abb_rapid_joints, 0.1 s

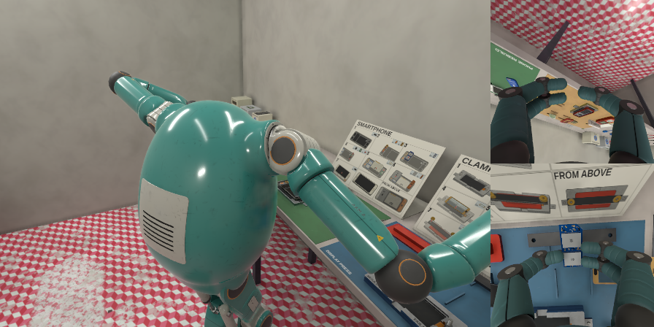R joints -16 55 52 92 59 -89 90, 230 -728 82, 30 -18 -94, -51 -86 0, 22, tips 0 -20 129, 12 19 130, -12 19 130. L joints 39 109 -46 130 -100 44 141, 387 383 116, 38 -9 -92, -5 99 -12, 14, tips 0 16 129, 12 -15 131, -12 -15 131. Torso joints 472. Base. Camera -547 -519 626, 73 55 -42, 60 -80 -2
T_ROB_R: MoveAbsJ [-16.4,54.7,52.2,92.2,59.3,-89.1,89.5], vmax, fine, tool0;
T_ROB_R: g_MoveTo 22.3;
T_ROB_R: Set_thumb [0.0,-20.1,129.4];
T_ROB_R: Set_index [11.5,19.3,130.3];
T_ROB_R: Set_middle [-11.5,19.4,130.1];
T_ROB_L: MoveAbsJ [38.6,108.8,-45.8,129.7,-100.4,44.4,140.6], vmax, fine, tool0;
T_ROB_L: g_MoveTo 14.4;
T_ROB_L: Set_thumb [0.0,16.4,129.5];
T_ROB_L: Set_index [11.5,-15.1,130.7];
T_ROB_L: Set_middle [-11.5,-15.1,130.8];
Set_torso [471.8];
Set_base [0.0,0.0,0.0];

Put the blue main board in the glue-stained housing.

T_ROB_R: MoveAbsJ [-16.5,54.6,52.2,92.3,59.3,-89.2,89.6], vmax, fine, tool0;
T_ROB_R: g_MoveTo 19.5;
T_ROB_R: Set_thumb [0.0,-18.4,128.5];
T_ROB_R: Set_index [11.5,17.8,129.8];
T_ROB_R: Set_middle [-11.5,19.0,129.6];
T_ROB_L: MoveAbsJ [38.5,108.9,-45.9,129.6,-100.3,44.2,140.4], vmax, fine, tool0;
T_ROB_L: g_MoveTo 14.3;
T_ROB_L: Set_thumb [0.0,16.2,129.4];
T_ROB_L: Set_index [11.5,-14.5,130.6];
T_ROB_L: Set_middle [-11.5,-14.5,130.7];
Set_base [11.6,31.6,0.0];
